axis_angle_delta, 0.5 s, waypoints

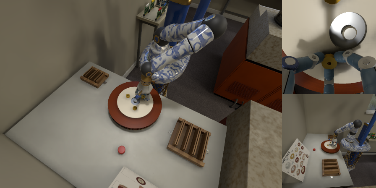R 361 46 84, 0 1 -100, -53 -85 0, 20, tips 0 -18 145, 16 9 145, -15 9 145. Base. Camera 819 199 810, -53 -20 -82, -46 88 8

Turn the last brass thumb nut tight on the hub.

position: 0.0 -0.1 0.1; rotation: 0.00 0.00 -1.00 61.2; gripper: 0.5; thumb: 0.0 2.3 -1.3; index: -2.8 -1.6 -1.9; middle: 2.8 -1.7 -2.0
base: 0.0 0.0 0.0
